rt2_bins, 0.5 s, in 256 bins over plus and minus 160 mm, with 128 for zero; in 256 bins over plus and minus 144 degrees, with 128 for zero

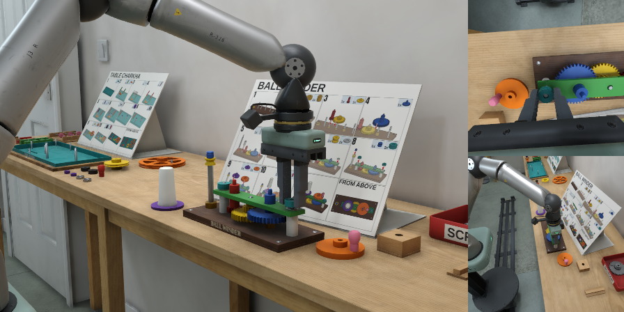R 565 -115 80, 0 0 -100, -4 100 0, 25. Base. Camera -97 -842 328, 59 79 -17, 80 -60 -1

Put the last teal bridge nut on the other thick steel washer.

0 128 128 129 128 128 144 163 128 128 128
